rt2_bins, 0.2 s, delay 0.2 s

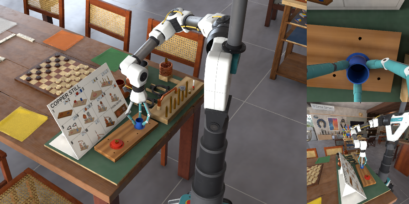R 395 -145 66, -1 0 -100, -74 -68 1, 34, tips 0 -24 199, 21 12 199, -20 11 199. Base. Camera -121 1396 1496, 22 -75 -63, -96 -28 0

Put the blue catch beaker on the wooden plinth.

0 128 128 128 128 128 128 227 128 128 128 129 129 129 126 128 128 128 128 128
